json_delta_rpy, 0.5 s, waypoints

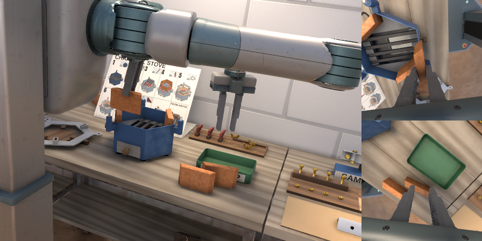R 405 -396 189, 0 1 -100, 49 -87 -1, 32. L 370 -66 243, 0 22 -98, -100 1 1, 19. Base. Camera -647 -620 589, 88 31 -35, 37 -92 11

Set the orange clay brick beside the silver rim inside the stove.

{"right": {"position": {"x": -11.8, "y": -24.1, "z": -1.1}, "rotation": {"roll": -0.3, "pitch": 0.1, "yaw": 0.0}}, "left": {"position": {"x": 13.6, "y": -16.9, "z": -17.4}, "rotation": {"roll": -0.3, "pitch": -0.5, "yaw": 0.7}, "grip": 0.00}, "base": {"forward": -0.1, "left": -0.1, "turn_left": 0.0}}
